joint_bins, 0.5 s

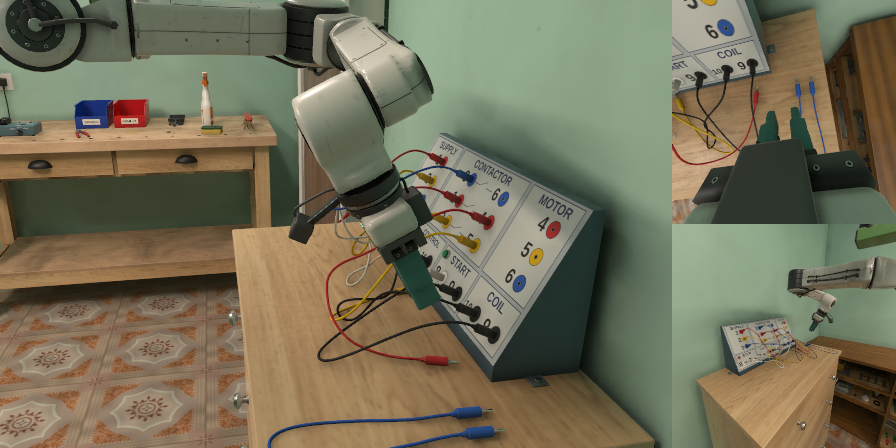R joints -11 90 99 104 -60 -83 -95, 768 -290 157, 46 -2 -89, -3 -100 1, 20. Torso joints 592. Base. Camera 544 -863 451, 20 92 -33, 98 -21 1

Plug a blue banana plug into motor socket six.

149 117 138 110 147 132 118 55 129 128 128 128
